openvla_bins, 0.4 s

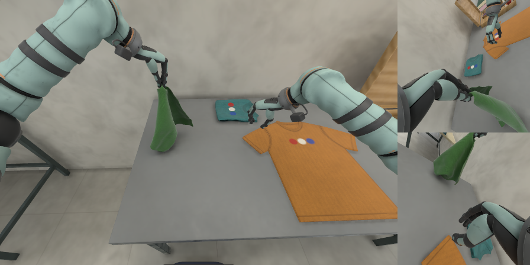R 207 -33 521, 0 69 73, -75 -48 45, 26, tips 13 20 104, 18 59 106, 3 59 105. L -116 -148 450, 0 69 73, -73 49 -47, 0, tips 11 -37 105, 19 -46 106, 3 -40 104. Base. Head 0 35. Camera 507, 0 -69 -72

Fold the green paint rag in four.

128 128 128 128 128 128 85 128 128 128 128 128 128 128 128 128 133 108 84 128 144 145 0 128 128 128 128 128 128 128 128 128 128 128 128 128 128
